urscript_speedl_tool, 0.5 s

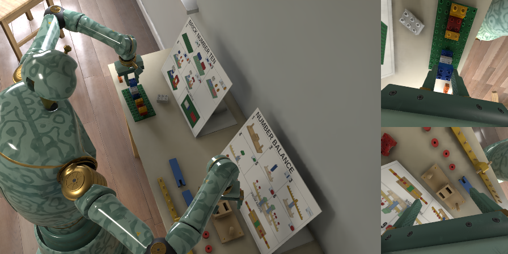R 72 1209 588, 0 100 0, -100 0 9, 110. L -273 1285 1200, 0 100 1, -92 0 -39, 31. Base. Camera 1374, -2 80 60, 100 2 0

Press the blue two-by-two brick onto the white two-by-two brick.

speedl(in_tool([0.000, 0.000, 0.000, 0.00, 0.00, 0.00]), a=5) # right
rq_move(0) # right
speedl(in_tool([0.004, 0.002, 0.019, 0.00, 0.00, 0.00]), a=5) # left
rq_move(255) # left
set_base([0.000, 0.000, 0.000])
